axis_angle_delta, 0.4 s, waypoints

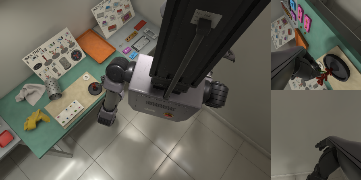R 584 -424 273, 6 -1 -100, 56 -83 4, 96, tips 15 -12 123, 26 105 124, 5 106 125, -16 106 122, -40 102 103. L 185 453 104, -30 82 -48, -93 -13 36, 0, tips 14 -40 125, 21 -49 125, 5 -44 66, -12 -42 59, -27 -39 54. Base. Camera -347 65 1432, 39 7 -92, 27 -96 4

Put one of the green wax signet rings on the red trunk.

right position: 0.0 0.0 0.0
left position: 2.0 2.9 -1.8; rotation: -0.26 0.63 -0.73 11.8; gripper: 0.0; thumb: 0.2 -0.8 -0.3; index: 0.0 0.4 -0.1; middle: 0.0 0.0 0.0; ring: 0.0 0.1 0.1; little: 0.0 0.1 0.1
